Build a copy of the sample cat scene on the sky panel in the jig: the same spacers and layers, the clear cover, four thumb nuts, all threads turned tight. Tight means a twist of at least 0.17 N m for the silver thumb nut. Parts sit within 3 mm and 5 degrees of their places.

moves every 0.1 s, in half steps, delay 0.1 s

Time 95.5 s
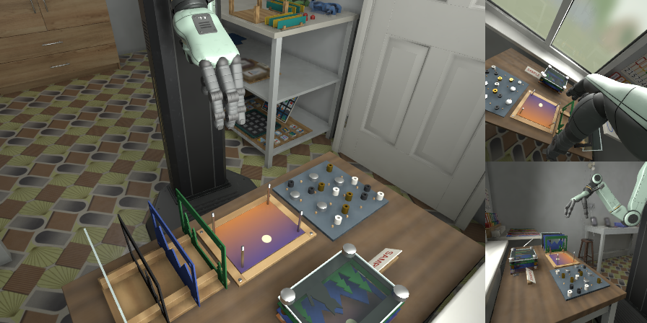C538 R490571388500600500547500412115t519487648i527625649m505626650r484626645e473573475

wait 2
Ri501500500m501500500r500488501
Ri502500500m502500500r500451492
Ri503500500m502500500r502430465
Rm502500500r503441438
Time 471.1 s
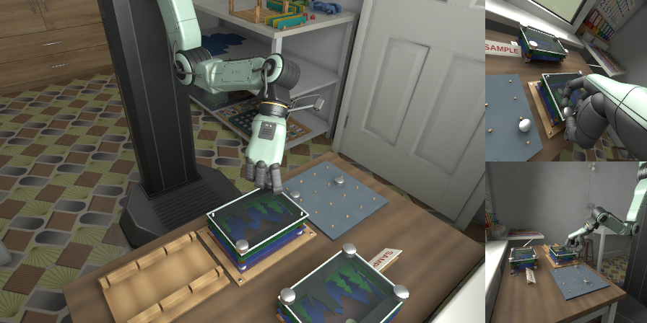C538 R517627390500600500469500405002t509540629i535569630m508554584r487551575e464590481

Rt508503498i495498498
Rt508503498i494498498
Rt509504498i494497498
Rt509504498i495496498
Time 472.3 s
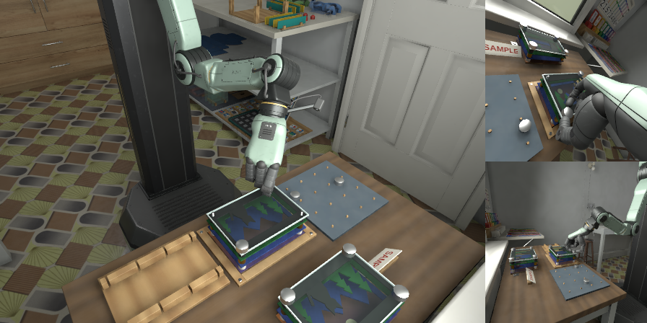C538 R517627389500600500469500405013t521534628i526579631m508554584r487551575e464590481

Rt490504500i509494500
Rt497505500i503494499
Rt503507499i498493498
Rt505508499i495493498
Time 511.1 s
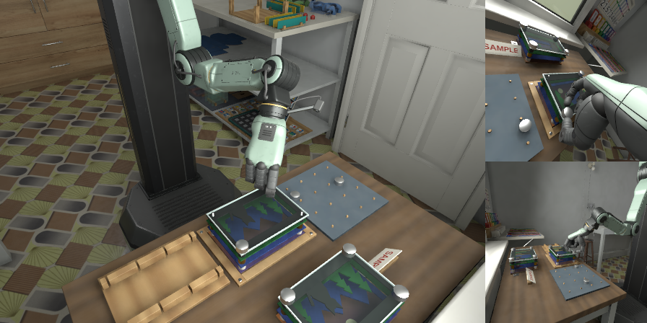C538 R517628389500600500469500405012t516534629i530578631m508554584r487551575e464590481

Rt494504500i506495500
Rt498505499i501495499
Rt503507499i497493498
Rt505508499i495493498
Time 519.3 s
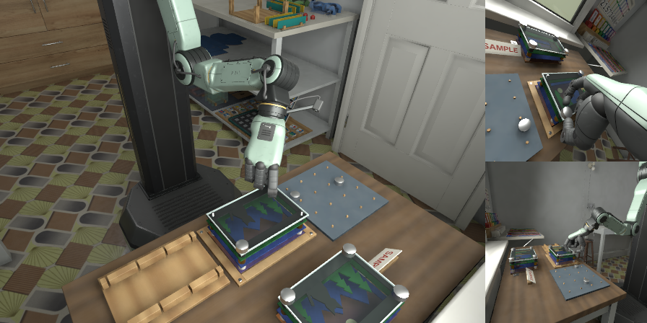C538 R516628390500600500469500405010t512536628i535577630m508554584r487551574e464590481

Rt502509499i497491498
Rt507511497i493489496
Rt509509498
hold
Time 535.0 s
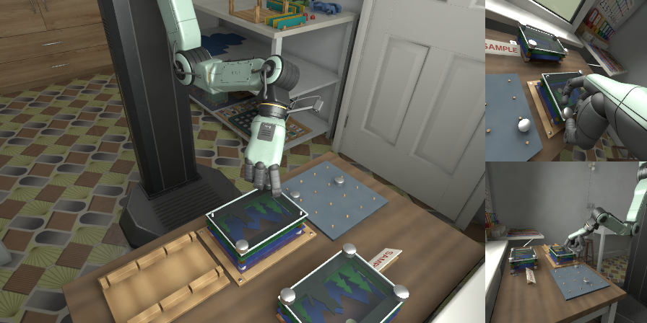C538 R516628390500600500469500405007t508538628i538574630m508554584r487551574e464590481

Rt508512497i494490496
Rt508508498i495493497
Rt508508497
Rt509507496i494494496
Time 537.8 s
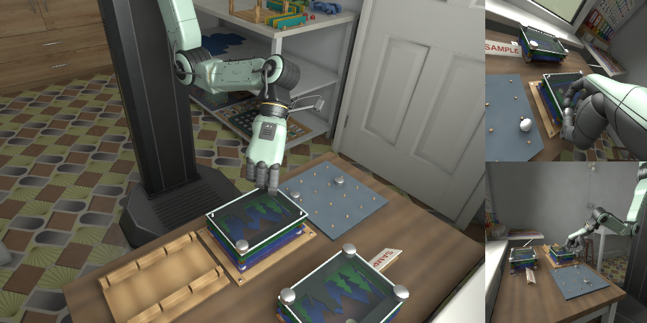C538 R517628390500600499469499405005t518539628i530572631m508554584r487551574e464590481

Rt505509496i497493496
Rt500498500i497504500
Rt500496500i498507501
Ri500508501
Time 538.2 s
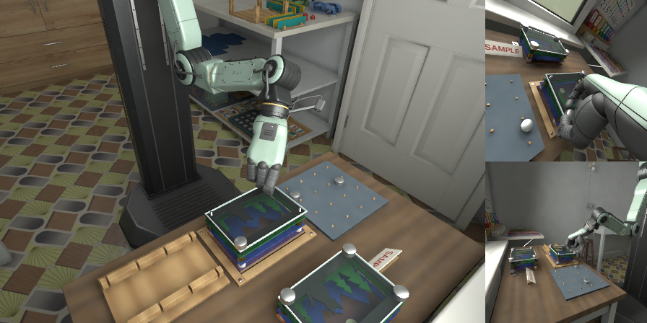C538 R517628390500600500469499405006t523538628i525572629m508554584r487551574e464590481

Rt496498500i504504500
Rt490500500i509500500
Rt486502500i512496500
Rt488504500i511494500
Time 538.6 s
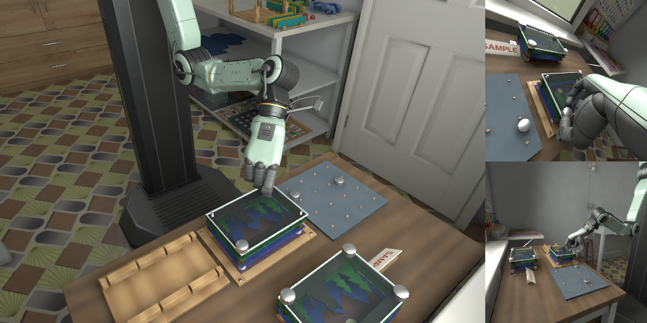C538 R516628390500600500468500405013t519534628i528579630m508554584r487551574e464590481

Rt495506499i505493499
Rt502509499i497491498
Rt507512497i493489496
Rt509509498
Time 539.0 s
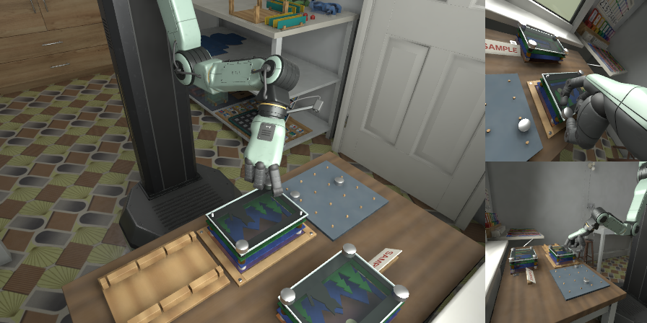C538 R516628390500600500469500405004t508540628i537571629m508554584r487551574e464590481

hold
Rt509508497i495493496
Rt509507496i494494496
Rt510507496i494494496
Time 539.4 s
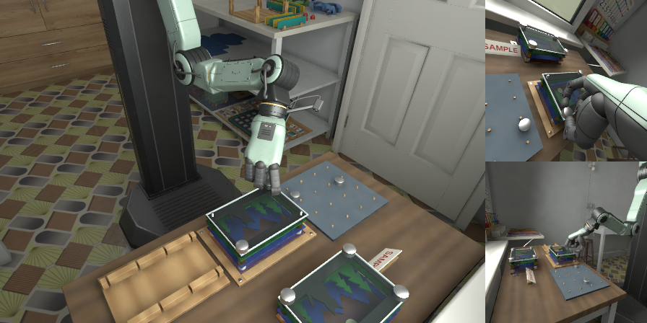C538 R516628390500600499469499405003t511540629i534570630m508554584r487551574e464590481

Rt510508495i494494495
Rt510509495
Ri496493496
Rt506509496i497493496
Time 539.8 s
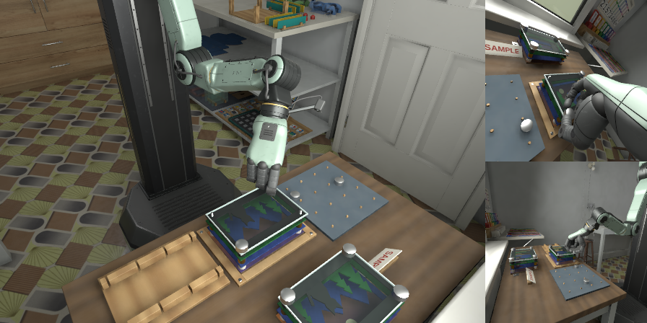C538 R517628390500600499469499405005t521539628i528572630m508554584r487551574e464590481

Rt502508497
Rt501504498i499498498
Rt500498499i499505500
Rt500496500i499508501
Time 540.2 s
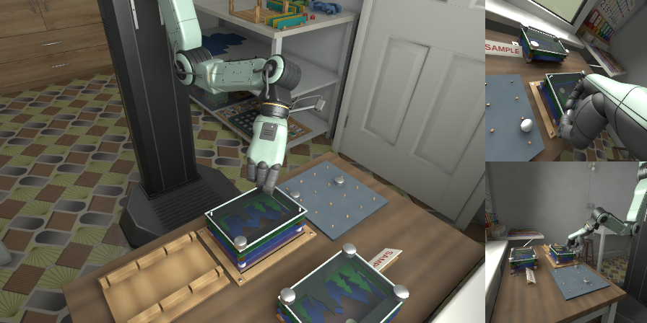C538 R517628390500600500469500405006t523538628i525572629m508554584r487551574e464590481

hold
hold
Rt500499500
hold
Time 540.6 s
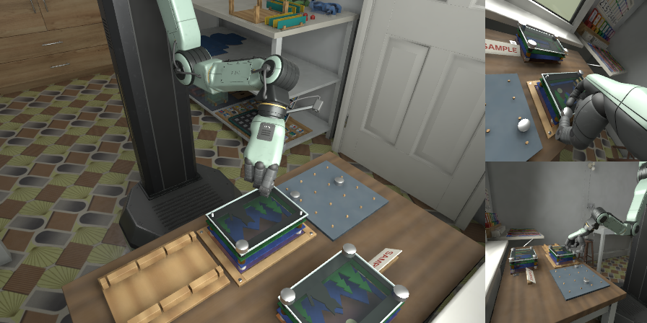C538 R516628390500600500468500405013t523534628i524579630m508554584r487551574e464590481

hold
Rt500499501i500501500m500499504r500498503
Rt499498501i499501500m500499505r500498505
Rt499499501i499500500m500499505
R499500502
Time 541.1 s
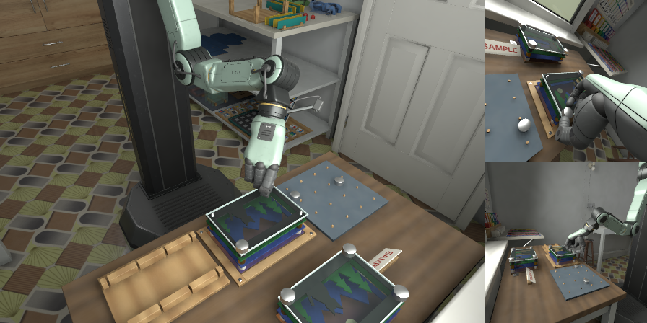C538 R516628390500600500468500405014t523533629i523580630m508553587r487549577e464590481

R497500501
hold
R498498499
hold
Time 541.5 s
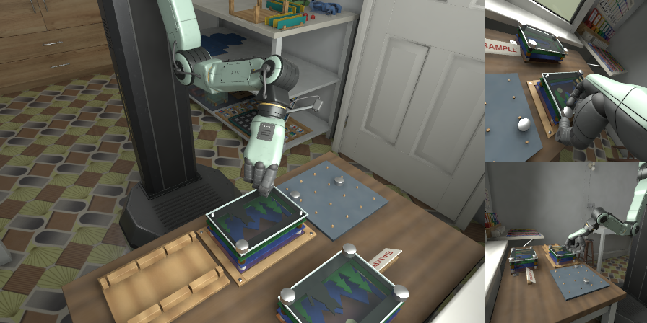C538 R516628390500600500469500405015t522532629i523580630m508553590r487549579e464590481

hold
Rt500501500
Rt500505500i500496500
Ri500495500
hold
Rt500498499i500499500
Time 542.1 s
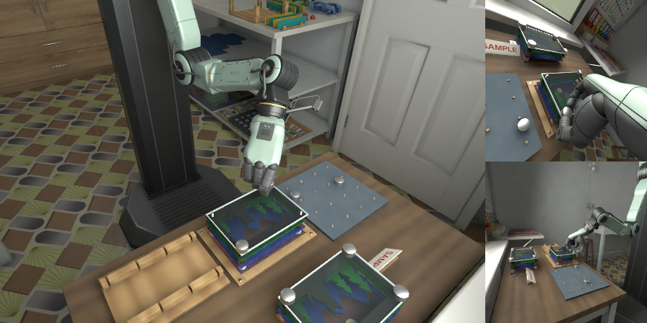C538 R516628390500600500469500405010t522535629i523577631m508553590r487549579e464590481

Rt501501498i501497498m500500499r500500499
Rt501505497i501494497m500499496r500500496
Rt501508497i501492496
Ri501493497m500500496r500500496
Rt500508497i501492497m500500496r500500497
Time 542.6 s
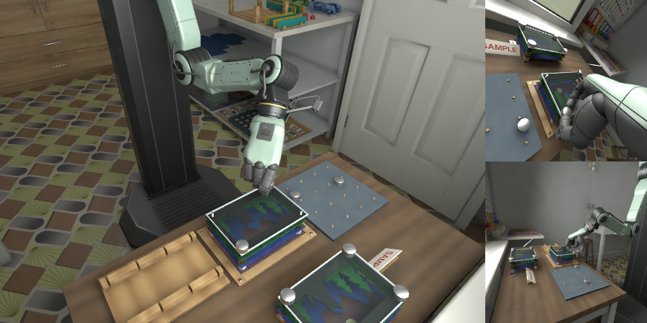C538 R516628390500600500469500405008t522536628i524575630m508552586r487549576e464590481

Rm500500496r500500497
Rm500500496r500501497
Rm500500496r500501497
hold
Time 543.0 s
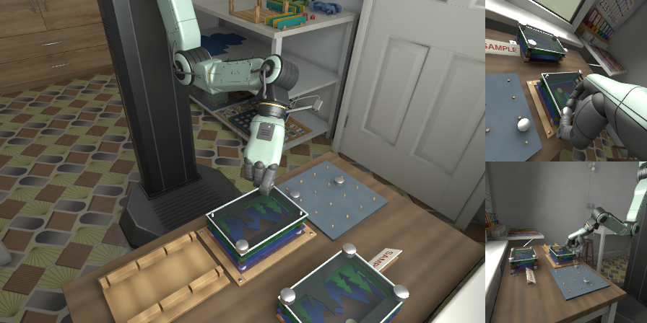C538 R516628390500600500469500405008t522537628i524575630m508552581r487550572e464590481

Rm500500497r500501497
hold
Rm500501498r500501498
hold
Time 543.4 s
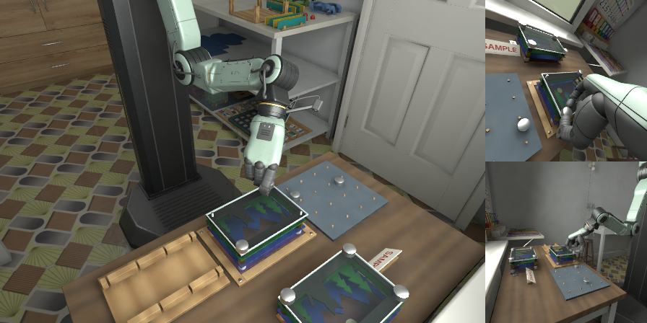C538 R516628390500600500468500405008t522537628i524575630m508553577r487551568e464590481

hold
Rt501507498m500501499r500501499
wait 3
Ri501493497m500500501r500500501
Rt500500499i500502499m500500502r500499502
Rt500497500i501505500m500500503r500499503
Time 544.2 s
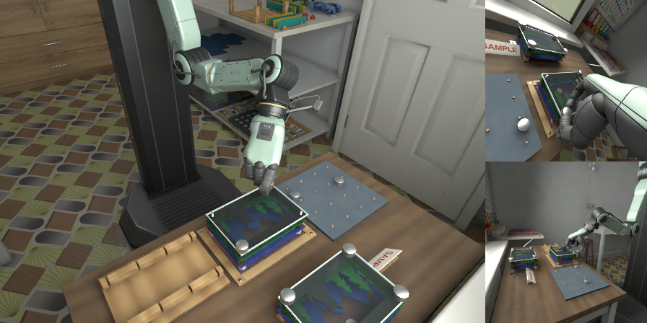C538 R516628390500600500469500405009t522537628i524575630m508554576r487552568e464590481

Rt496498500i505504500m500500503r500499503
R500500500t490500500i509500500m500500503
Rt486503500i512496500m500500503r500500502
Rt488504500i510494500r500500502
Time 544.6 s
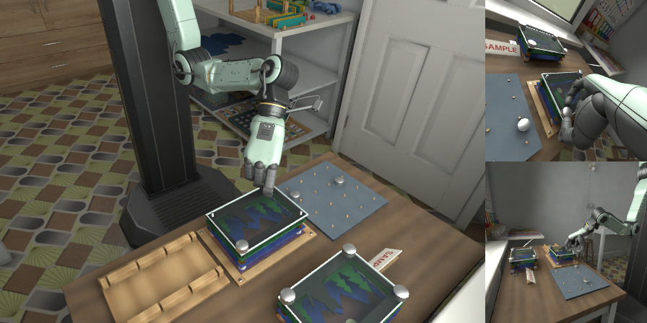C538 R516628390500600500469500405012t515535628i531578630m508554580r487551571e464590481

Rt496506500i504493500m500500502
Rt503509499i497491498
Rt508512497i494489496r500500501
Rt509508497i494492496m500500501
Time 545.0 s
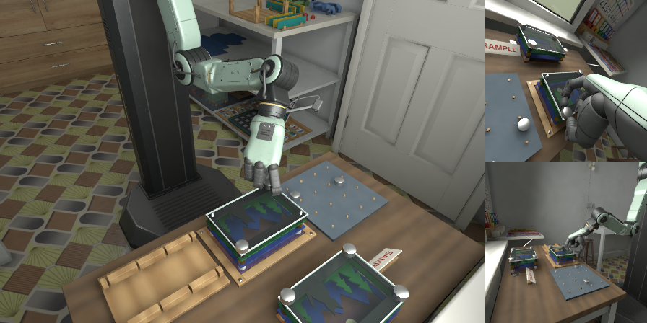C538 R516628390500600500469500405001t509541628i536570629m508554583r487551573e464590481

hold
Rt509507497
Rt510507497i495493496
Rt511507497i494493496r500500501
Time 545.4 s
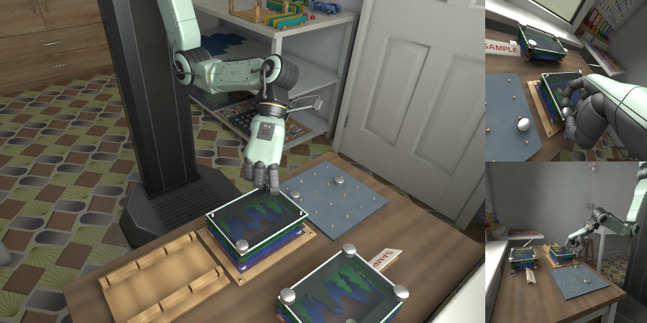C538 R516628390500600500469500405002t510541628i534570630m508554583r487551573e464590481

Rt512507496i494493495m500500501
Rt511508496i494493495
Rt509509496
Rt507509496i497492495
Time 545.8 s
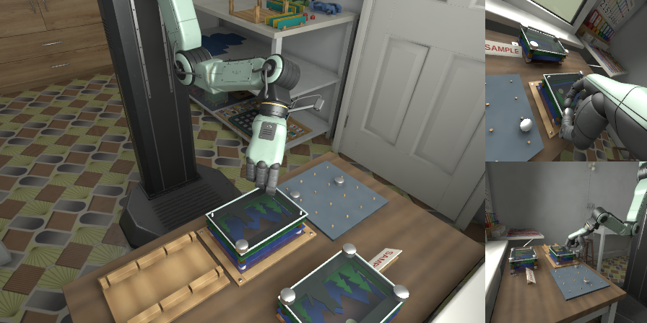C538 R517628390500600499469499405006t520538628i527573631m508554584r487551574e464590481

Rt501498500i497502499
Rt500497500i498505500
Rt500496500i499507500
Rt497498500i502505500
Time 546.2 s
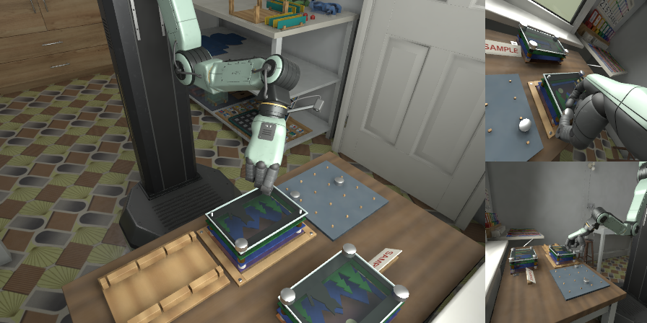C538 R516628390500600500469499405010t523536628i524577630m508554584r487551574e464590481

Rt491500500i507501500
Rt487502500i512497500
Rt487504500i512494500
Rt493505500i507494500
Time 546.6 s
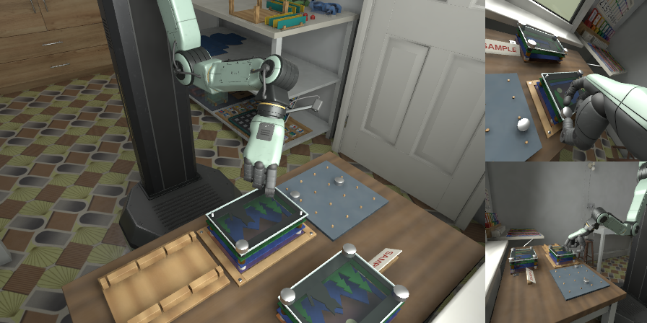C538 R516628390500600500468500405011t512535628i534577630m508554584r487551574e464590481

Rt500508499i499492498
Rt506511498i494490497
Rt508511497i493489496
Rt508507498i495493497
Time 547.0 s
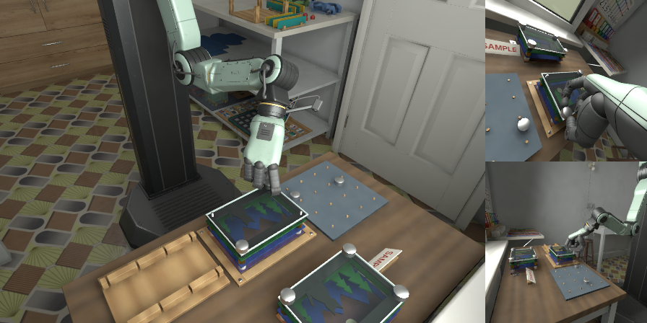C538 R516628390500600500469500405001t509542628i536570629m508554584r487551574e464590481

Rt509507497
Rt510507497i495493496
Rt511507496i495493495
Rt512507496i494493495
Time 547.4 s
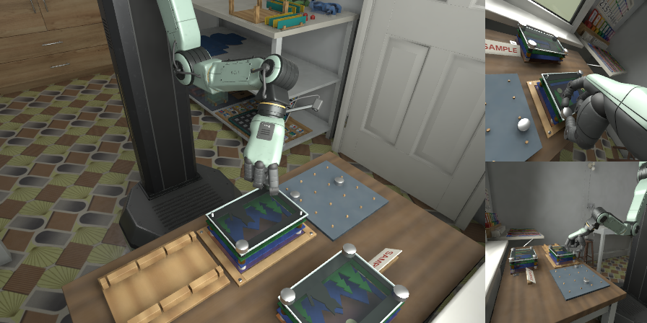C538 R516628390500600500469500405002t510541629i534571631m508554584r487551574e464590481

Rt512508496i494493495
Rt510508496i494492495
Rt508509496
Ri498492495
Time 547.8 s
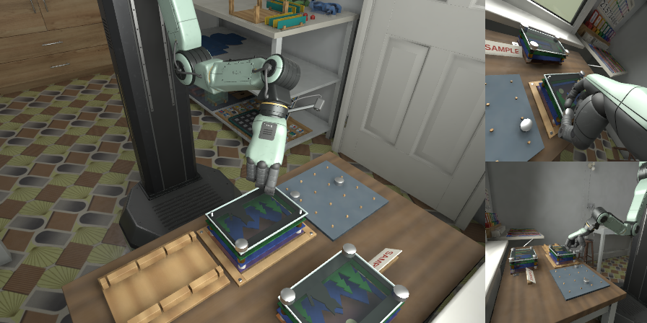C538 R517628390500600499469499405006t521538628i526573631m508554584r487551574e464590481

Rt502506497i500495496
Rt500500499i499502499
Rt500496500i499507500
hold
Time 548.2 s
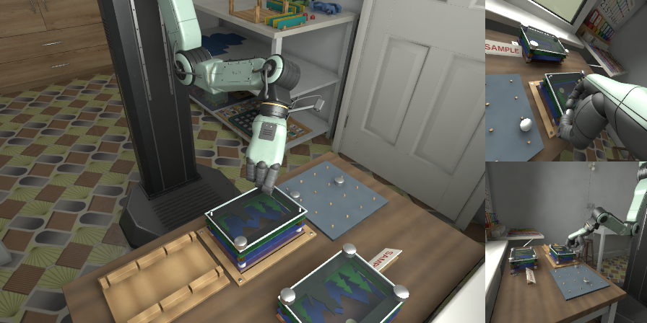C538 R517628390500600500469500405007t523537628i524574629m508554584r487551574e464590481

hold
hold
hold
hold
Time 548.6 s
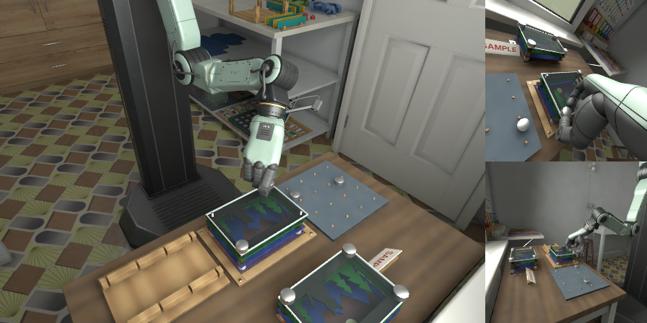C538 R516628390500600500468500405013t523534628i523580630m508554584r487551574e464590481

Rt500499500m500499503r500499502
Rt500498501i500501501m500499505r500498505
hold
Rt500503500i500497500r500499503
Rt500505500i500495500
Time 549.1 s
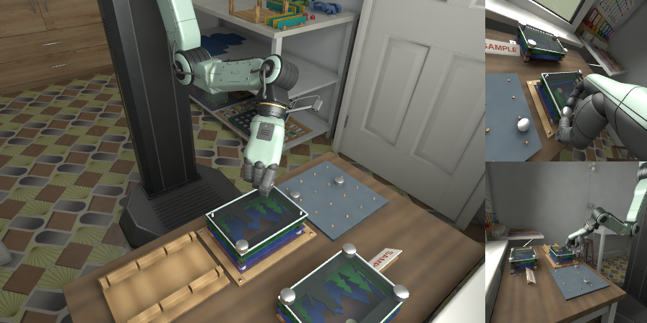C538 R516628390500600500469500405015t522532629i523580631m508553589r487549579e464590481

Ri500495500
Rt500499500i501495500
Rt500502498i501497498m500500499r500500499
Rt501507497i502492496m500500496r500500496
Rt501512495i502489494
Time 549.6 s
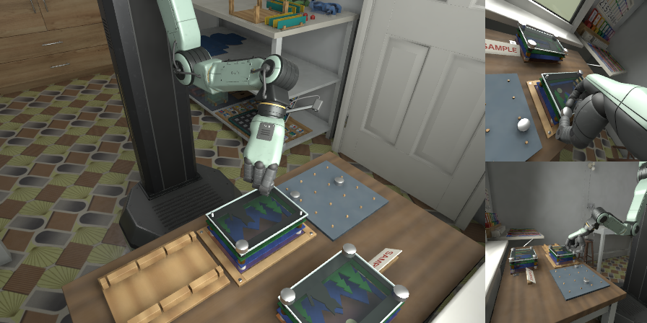C538 R516628390500600500468500405010t522535629i524576631m508553589r487549579e464590481

Rm500500496r500500496
Rt501512495i502488494m500500496r500500497
Ri502488495m500500496r500500497
R500500500m500500496r500501497
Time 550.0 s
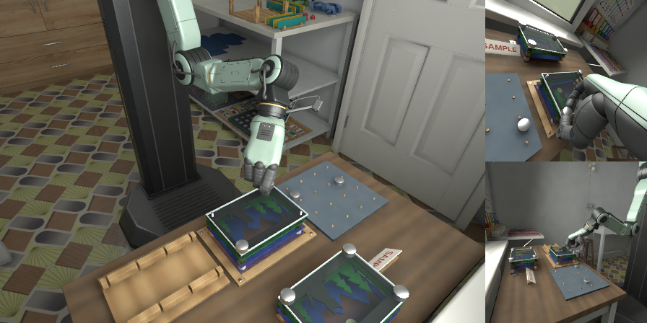C538 R516628390500600500468500405008t523537628i524575630m508553584r487549574e464590481

Rm500500496r500501497
hold
Rm500500497r500501497
R500500500500504500500
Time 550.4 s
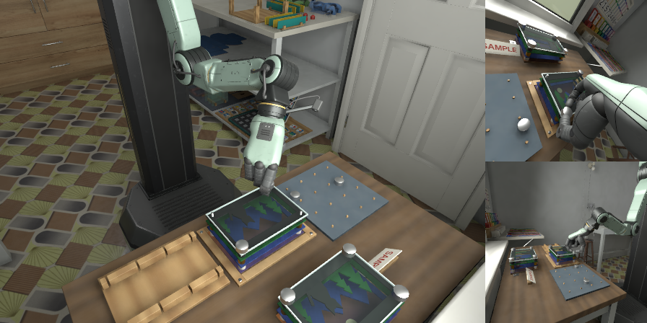C538 R516628390500600500468500405007t523537628i525575630m508553579r487550571e464590481

R500500500500516500500m500501498r500501498
R500500500500528500500
R499500502500532500500
R499500502500532500500
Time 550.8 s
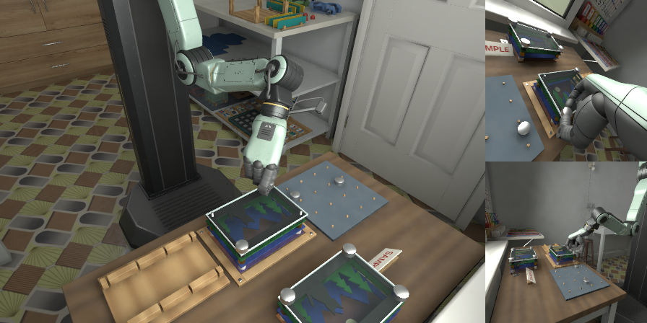C538 R516628390500600500458499409008t522537628i525575630m508554576r487551568e466589480

R499500502502532501500
R499500502502530501500
R497500501502528501500
R497502503500520500500t505511496i501487494r500501499
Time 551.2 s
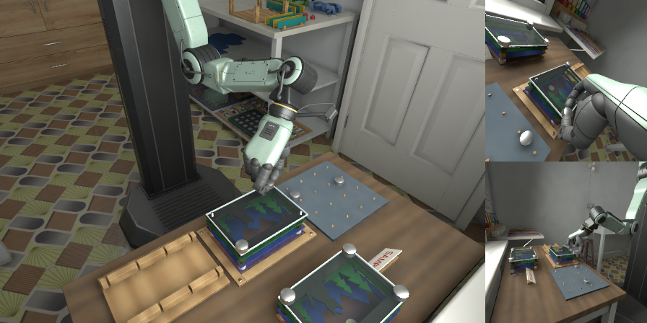C538 R516628390500600500438500422007t520538627i525575631m508554576r487551568e471586476

R497502503500510500500
hold
hold
hold
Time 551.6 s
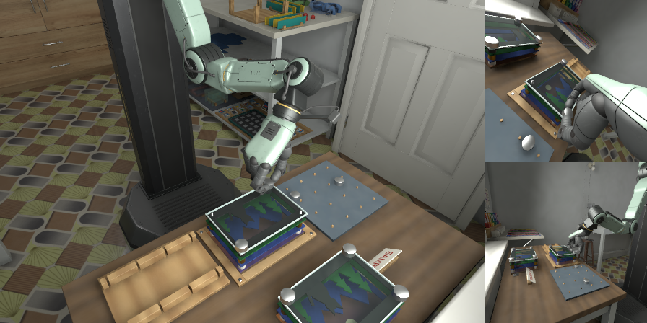C538 R516628390500600499431500428008t520537628i525575631m508554576r487552567e473585474

R500500500500500500500
hold
hold
hold
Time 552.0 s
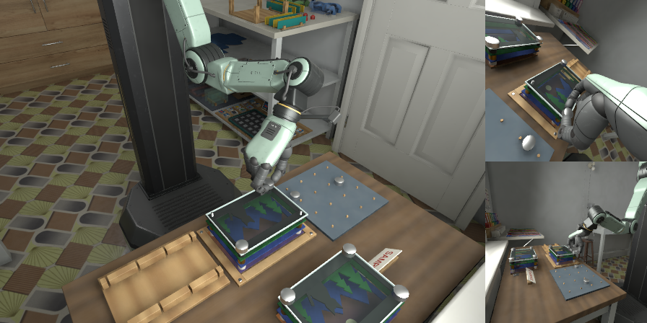C538 R517628389500600500431500427007t520538628i525575631m508554576r487552567e473585474

R500500500500500500500t506512496
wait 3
Rt504509497i501490495
R497500503500502500500t501503499i500497498
R494502504t500499500i500501500
R494502504501502503500
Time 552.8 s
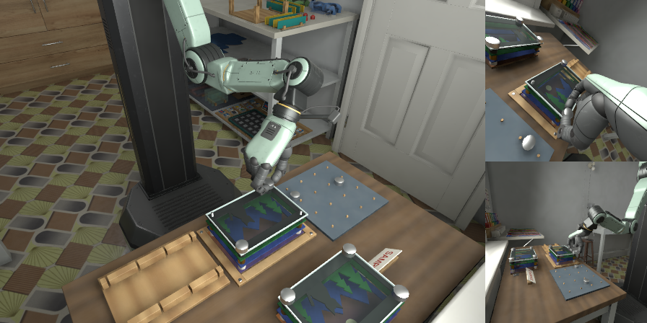C538 R517628389500600499431500427008t521537628i524575631m508554576r487552567e473585474

R497502503t500499500i500501500
R499502502500502500500t499499500i500501500
Rt499497500i500503500
Rt500492502i499507499m500499504r500498504
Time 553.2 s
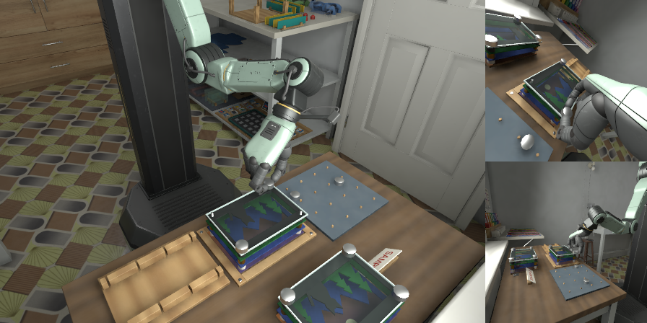C538 R516628390499600500431500428010t521536628i524577631m508554576r487552567e473585474

Rt501493501m500500507r500497507
Rt501497500i499503499m500500507r500497508
Rt501501499i499499500m500500507r500499507
Rm500499506r500500505
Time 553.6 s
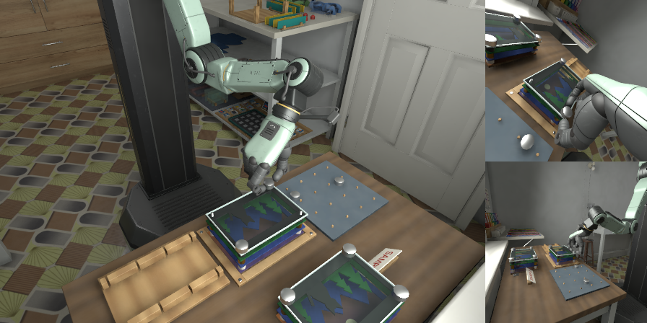C538 R516628390500600500430500428021t522529629i523583630m508553582r487549574e473585474

Rm500499505
Rr500500502
R500498500
R500488500
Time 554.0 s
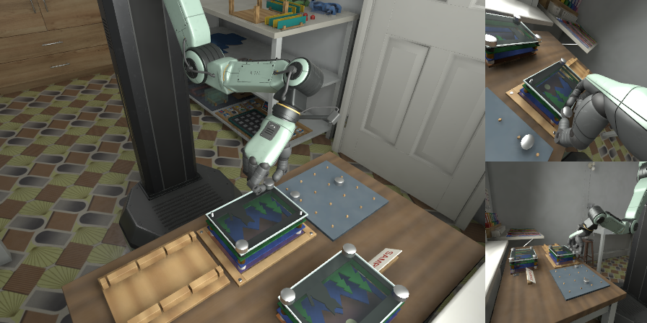C538 R516628390500600500430500428018t522530628i523582630m508552589r487549579e473585474

R500478500500498500500
R508470502500490500500
R519470506500480500500
R534480513500468500500
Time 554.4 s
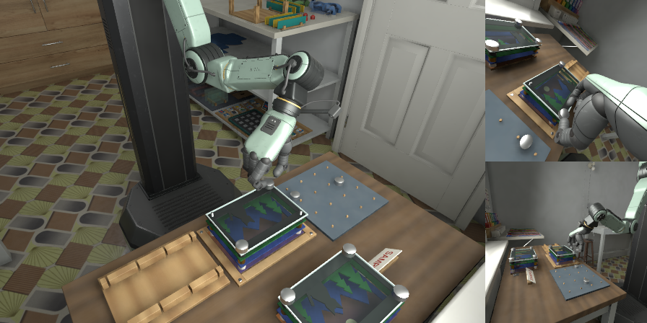C538 R517624390500600500433500426017t522530628i523582630m508552589r487549579e473585474

R546492519500458500500
R560500524500452500500
R567504526500450500500
R569510527501448498500
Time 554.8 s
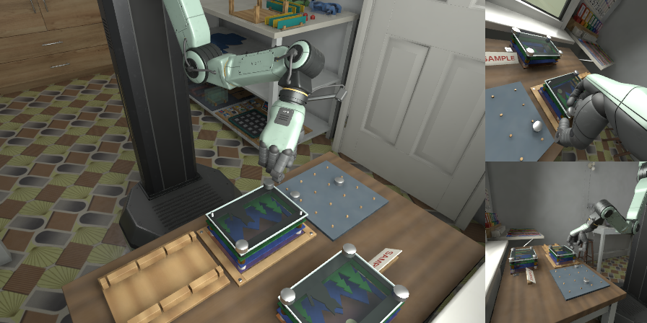C538 R527621394499600500458499409017t522530628i523582630m508552589r487549579e473587478

R571514528501448498500
R571516528501448498500
R573520528501448498500
R571524527501448498500
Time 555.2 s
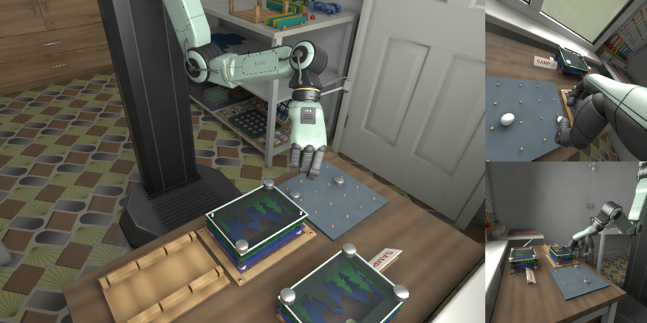C538 R542624400499600500497500400017t522530628i523582630m508552589r487549579e473587481

R569526527501448498500
R563528525501450496500
R556528521501454496500
R543528516501462498500
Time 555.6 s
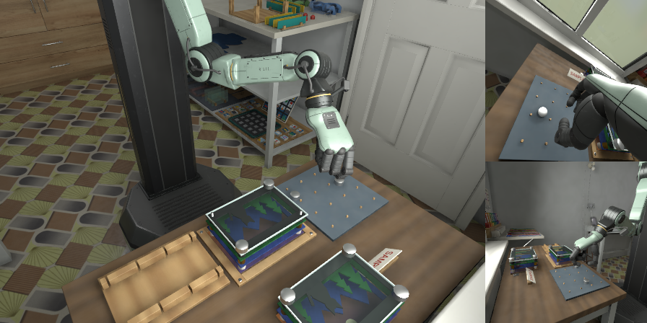C538 R558629406499600500536501407018t522530628i523582630m508552589r487549579e474587481

R530526512501472498500
R519520506501482496500
R510512503499488496500
R504506501
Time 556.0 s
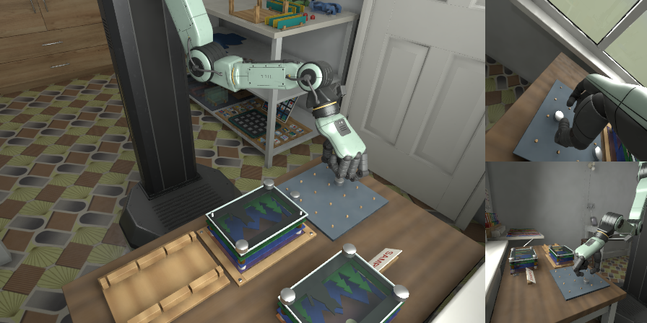C538 R565635409499600500556501417018t522530628i523582630m508552589r487549579e475587481

hold
hold
hold
hold
R498508499
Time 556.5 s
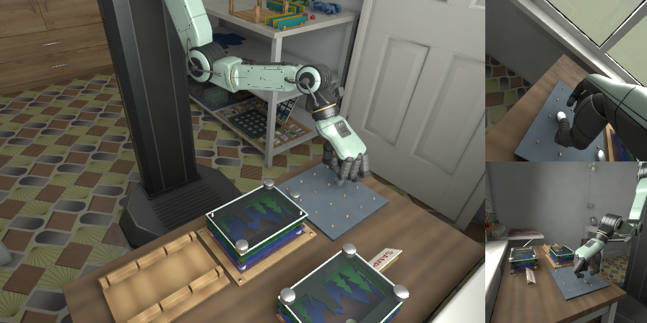C538 R566636409500600500558500419018t522530628i523582630m508552589r487549579e474587481

R498516499
R498526499
R498530499
R498528499
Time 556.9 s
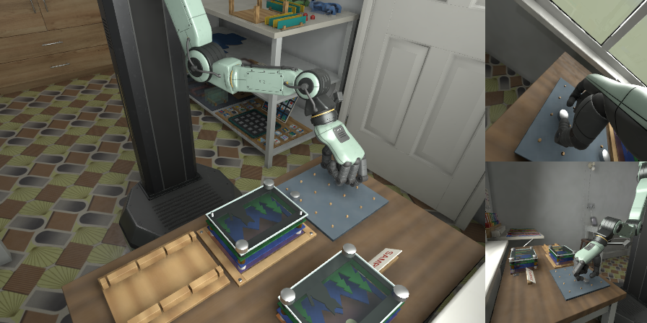C538 R565640409500600500558500419018t522530628i523582630m508552589r487549579e474587481

R500520500
R500510500500500500500
Rt500501500i500498500
Rt500504500i501495500
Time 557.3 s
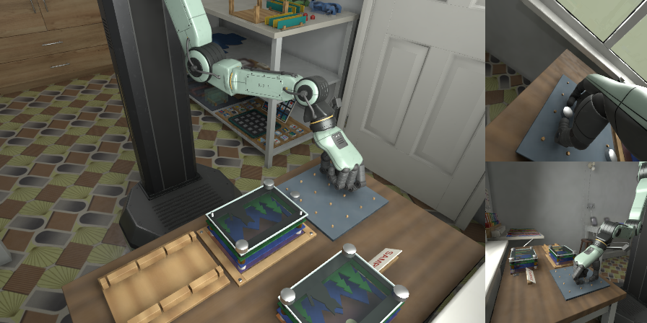C538 R565644409500600500558500419017t522530628i523582630m508552589r487549579e474587481

hold
Rt500504500i501495500
Ri500495500
Rt500502500i500495500
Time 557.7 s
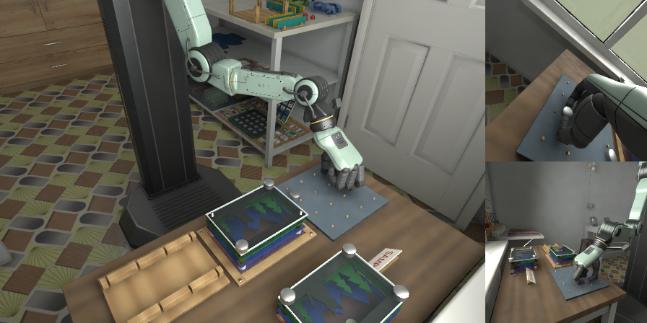C538 R565644409500600500558500419011t522534628i524576631m508552589r487549579e474587481

Rt500499500i500499499
Rt501502499i501497498m500500498r500500498
Rt501505498i501495497m500500496r500500496
hold
